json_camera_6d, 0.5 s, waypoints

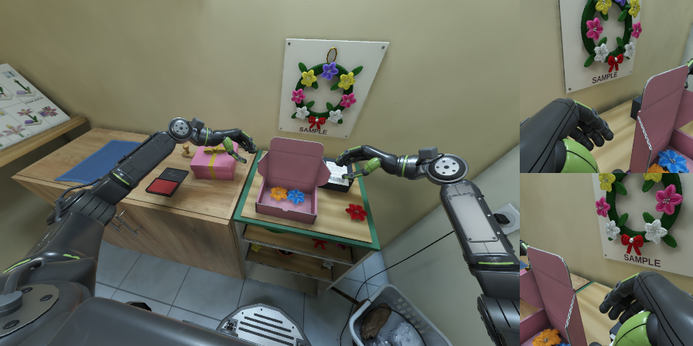R 261 -14 544, -76 44 49, -16 -85 51, 36, tips 15 22 125, 21 73 125, 4 72 125, -13 73 121, -27 75 109. L -40 -62 597, 65 70 31, -59 71 -39, 36, tips 15 -21 124, 21 -72 125, 4 -73 125, -12 -74 122, -28 -76 109. Base. Camera 1345, 0 -70 -71
{"right": {"position": [0.261, -0.014, 0.544], "rotation": [-0.632, -0.308, -0.711, -0.160, -0.845, 0.510], "gripper": 0.036, "thumb": [0.015, 0.022, 0.125], "index": [0.021, 0.073, 0.125], "middle": [0.004, 0.072, 0.125], "ring": [-0.013, 0.073, 0.121], "little": [-0.027, 0.075, 0.109]}, "left": {"position": [-0.040, -0.062, 0.597], "rotation": [0.488, -0.071, -0.870, -0.586, 0.712, -0.386], "gripper": 0.036, "thumb": [0.015, -0.021, 0.124], "index": [0.021, -0.072, 0.125], "middle": [0.004, -0.073, 0.125], "ring": [-0.012, -0.074, 0.122], "little": [-0.028, -0.076, 0.109]}, "base": [0.000, 0.000, 0.000]}

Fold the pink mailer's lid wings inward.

{"right": {"position": [0.253, -0.012, 0.556], "rotation": [-0.517, -0.574, -0.635, -0.061, -0.715, 0.696], "gripper": 0.036, "thumb": [0.015, 0.021, 0.125], "index": [0.021, 0.073, 0.124], "middle": [0.004, 0.073, 0.125], "ring": [-0.013, 0.073, 0.121], "little": [-0.027, 0.075, 0.109]}, "left": {"position": [-0.026, -0.055, 0.605], "rotation": [0.511, -0.339, -0.790, -0.511, 0.619, -0.597], "gripper": 0.037, "thumb": [0.015, -0.021, 0.124], "index": [0.021, -0.073, 0.125], "middle": [0.004, -0.073, 0.125], "ring": [-0.012, -0.074, 0.122], "little": [-0.028, -0.076, 0.109]}, "base": [0.000, 0.000, 0.000]}
